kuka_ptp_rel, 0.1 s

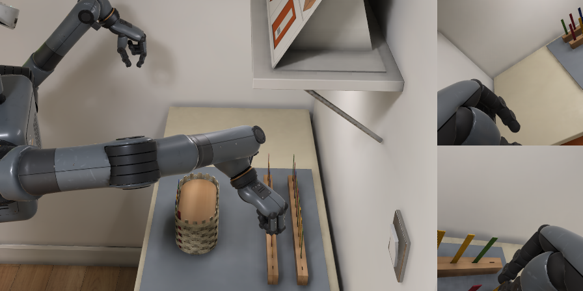R joints 101 49 -105 80 -110 74 -74, 662 -177 127, 9 -2 -100, 65 -76 8, 0, tips 17 39 124, 24 52 126, 6 44 75, -13 40 67. L joints -12 57 51 133 75 -102 14, 384 469 281, 0 0 -100, -100 0 0, 5, tips 17 -32 124, 25 -61 125, 6 -44 75, -13 -40 67. Torso joints 592. Base. Camera 332 -1339 1134, 14 83 -54, 99 -17 0

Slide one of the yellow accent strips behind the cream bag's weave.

R: PTP_REL {A1 1.27, A2 1.05, A3 0.54, A4 0.59, A5 0.77, A6 0.88, A7 -1.29}
R: SET_thumb({thumb_x 0.2, thumb_y 0.5, thumb_z -1.6})
R: SET_index({index_x -0.6, index_y -3.4, index_z -1.7})
R: SET_middle({middle_x 0.0, middle_y -0.6, middle_z -2.0})
R: SET_ring({ring_x 0.1, ring_y 0.0, ring_z -1.4})
L: PTP_REL {A1 -0.02, A2 -0.05, A3 0.11, A4 0.06, A5 0.04, A6 -0.05, A7 -0.01}
L: GRIP(4.3)
